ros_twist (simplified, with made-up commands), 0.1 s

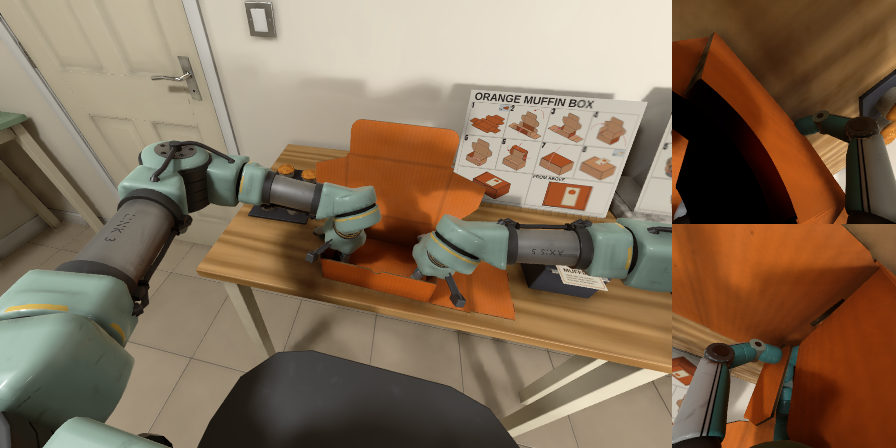R 542 -92 13, 53 0 -85, 1 100 1, 1, tips 0 -11 132, 7 5 132, -5 4 131. L 545 122 8, 40 21 -89, 2 97 24, 7, tips 0 21 132, -1 0 129, -11 -5 129. Base. Head 14 44. Camera 99 18 522, 70 18 -69, 24 -97 0

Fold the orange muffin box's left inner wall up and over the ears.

right_twist: {linear: {x: 0.000, y: -0.002, z: 0.004}, angular: {x: 0.00, y: 0.00, z: 0.00}}
right_gripper: {position: 0.004}
right_thumb: {thumb_x: 0.000, thumb_y: -0.011, thumb_z: 0.001}
right_index: {index_x: 0.022, index_y: 0.006, index_z: 0.002}
right_middle: {middle_x: -0.016, middle_y: 0.005, middle_z: 0.001}
left_twist: {linear: {x: 0.001, y: -0.001, z: 0.004}, angular: {x: 0.00, y: 0.00, z: 0.00}}
left_gripper: {position: 0.000}
left_thumb: {thumb_x: 0.000, thumb_y: 0.000, thumb_z: 0.000}
left_index: {index_x: 0.010, index_y: -0.005, index_z: 0.010}
left_middle: {middle_x: -0.006, middle_y: -0.005, middle_z: 0.010}
cmd_vel: {linear: {x: 0.000, y: 0.000}, angular: {z: 0.00}}
head: {pan: 0.00, tilt: 0.00}
